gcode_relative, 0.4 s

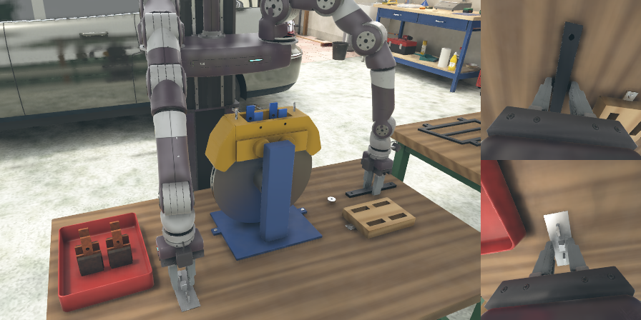R 547 -274 729, 1 0 -100, -1 100 0, 28. L 347 430 713, 1 0 -100, 100 0 1, 36. Base. Camera 1196 -398 1377, -82 33 -46, 37 93 1

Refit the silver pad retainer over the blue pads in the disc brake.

T1 G91 G1 X0.1 Y0.4 Z-8.2
